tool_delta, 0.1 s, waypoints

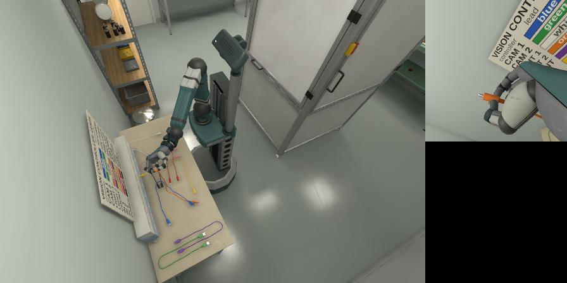R -228 759 332, 29 -19 -94, -93 16 -32, 2, tips 18 34 106, 18 57 108, 6 45 63. Base. Camera 1283, 1 84 54, 100 -1 0

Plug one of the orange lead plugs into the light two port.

R588498478497512498498t500504498i500496498m500500500
